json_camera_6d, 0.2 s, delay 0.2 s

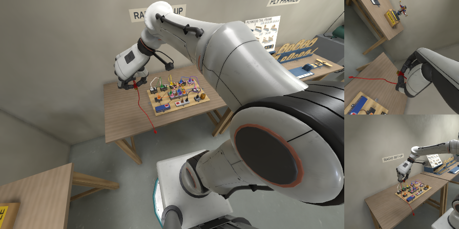R -180 -138 561, -14 28 95, -90 36 -24, 2, tips 25 50 155, 26 83 156, 9 64 89, -14 61 79, -31 59 72. Base. Camera 715, 0 -59 -81
{"arm": {"position": [-0.180, -0.138, 0.561], "rotation": [0.412, 0.888, -0.204, -0.901, 0.363, -0.237], "gripper": 0.002, "thumb": [0.025, 0.050, 0.155], "index": [0.026, 0.083, 0.156], "middle": [0.009, 0.064, 0.089], "ring": [-0.014, 0.061, 0.079], "little": [-0.031, 0.059, 0.072]}, "base": [0.000, 0.000, 0.000]}

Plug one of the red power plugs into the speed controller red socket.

{"arm": {"position": [-0.181, -0.139, 0.562], "rotation": [0.411, 0.888, -0.204, -0.901, 0.363, -0.237], "gripper": 0.000, "thumb": [0.026, 0.058, 0.151], "index": [0.027, 0.076, 0.153], "middle": [0.009, 0.064, 0.089], "ring": [-0.014, 0.062, 0.079], "little": [-0.030, 0.059, 0.072]}, "base": [0.000, 0.000, 0.000]}
